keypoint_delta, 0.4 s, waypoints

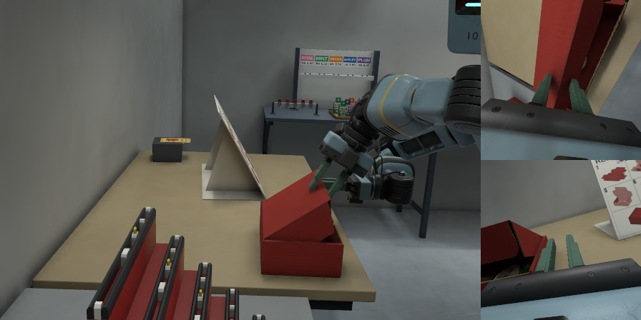R 226 373 1285, -100 -3 3, 3 4 100, 20. L 193 330 1083, -50 87 1, 87 50 -2, 33. Base. Camera 484, 1 24 97, 100 -4 0

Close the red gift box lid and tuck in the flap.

R499500500 L532543499459482501476473501 B500500500
